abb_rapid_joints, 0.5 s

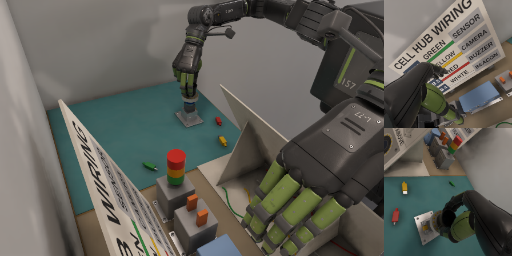R joints 112 108 -114 120 -79 58 149, 330 -398 122, 0 1 -100, 77 64 1, 28, tips 16 23 124, 24 66 125, 7 67 125, -10 43 56, -22 42 51. L joints 88 35 -55 103 61 -105 54, 518 149 323, 0 0 -100, -100 0 0, 96, tips 15 12 123, 21 -106 124, 4 -106 125, -13 -107 122, -28 -104 102. Torso joints 445. Base. Camera 729 247 588, -42 -65 -64, -86 50 6
T_ROB_R: MoveAbsJ [111.7,108.1,-113.8,120.4,-78.7,57.5,148.9], vmax, fine, tool0;
T_ROB_R: g_MoveTo 28.4;
T_ROB_R: Set_thumb [16.5,22.8,124.2];
T_ROB_R: Set_index [24.0,65.9,125.1];
T_ROB_R: Set_middle [6.7,66.5,125.3];
T_ROB_R: Set_ring [-10.0,43.1,55.8];
T_ROB_R: Set_little [-21.8,41.5,51.0];
T_ROB_L: MoveAbsJ [88.0,34.9,-54.9,103.2,61.0,-105.4,54.4], vmax, fine, tool0;
T_ROB_L: g_MoveTo 96.0;
T_ROB_L: Set_thumb [15.0,12.0,123.1];
T_ROB_L: Set_index [21.1,-105.6,124.2];
T_ROB_L: Set_middle [4.0,-106.2,125.3];
T_ROB_L: Set_ring [-12.6,-106.9,121.5];
T_ROB_L: Set_little [-28.1,-104.4,102.2];
Set_torso [445.1];
Set_base [0.0,0.0,0.0];

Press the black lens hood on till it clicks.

T_ROB_R: MoveAbsJ [111.3,108.0,-114.4,120.3,-78.9,56.7,148.6], vmax, fine, tool0;
T_ROB_R: g_MoveTo 13.1;
T_ROB_R: Set_thumb [17.7,45.3,118.2];
T_ROB_R: Set_index [22.0,54.4,122.1];
T_ROB_R: Set_middle [5.7,57.0,121.3];
T_ROB_R: Set_ring [-10.2,43.4,55.6];
T_ROB_R: Set_little [-21.2,40.7,51.8];
Set_base [0.0,-0.1,0.0];
